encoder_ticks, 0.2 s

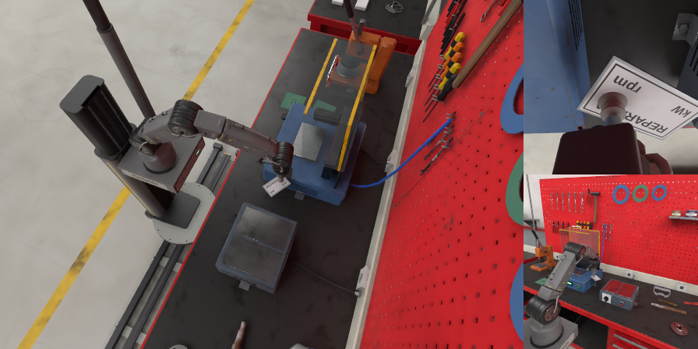R joints 4 39 15 80 -10 62 -1, 614 51 147, 0 0 -100, 22 -98 0, 0. Torso joints 550. Base. Camera 762 -509 1293, -18 43 -88, 93 36 -1
2099,2486,2215,2964,1930,2756,2040,0,550,0,0,2048

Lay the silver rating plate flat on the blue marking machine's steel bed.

2074,2443,2244,3004,1923,2762,2007,0,550,0,0,2048
